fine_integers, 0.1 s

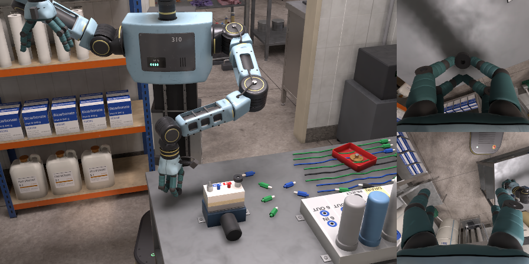R 363 -331 489, 0 0 -100, 0 100 0, 112, tips 19 -66 131, 19 66 131, -19 66 131, -19 -66 131. L 476 29 41, 0 0 -100, 97 -23 0, 20, tips 18 18 130, 19 -18 131, -19 -6 127, -19 6 127. Base. Camera 1599 171 908, -86 -4 -50, -3 100 -2
36300,-33135,48934,-2,-31396,-15,11170,1858,-6587,13115,1857,6571,13121,-1857,6571,13121,-1857,-6572,13120,47630,2875,4104,24658,19444,56,2022,1849,1795,13007,1857,-1847,13066,-1857,-570,12679,-1857,584,12673,0,0,0

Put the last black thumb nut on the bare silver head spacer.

36296,-33120,48941,-2,-31411,2,11170,1858,-6583,13116,1857,6567,13122,-1857,6567,13122,-1857,-6567,13122,48512,2979,10295,19565,24603,65,551,1849,386,12514,1857,388,12145,-1857,281,12183,-1857,-339,12227,-1,4,0
